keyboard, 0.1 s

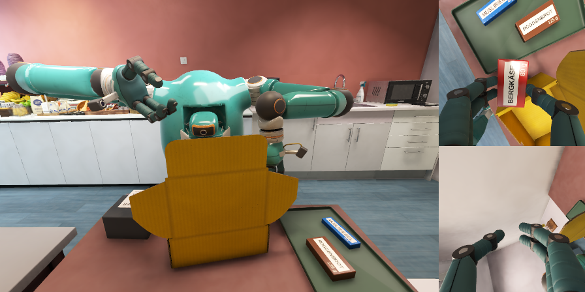R -99 16 338, 73 9 -68, 18 93 32, 24, tips 0 -21 145, 12 20 147, -12 20 147. L 144 291 475, 9 99 -5, -43 -1 -90, 43, tips 0 31 145, 12 -30 147, -12 -30 146. Base. Camera 1212, -1 31 95, 100 3 0

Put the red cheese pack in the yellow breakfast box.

R> a2 k3 q3 j1 x1 L> a14 r3 s1 e4 x15
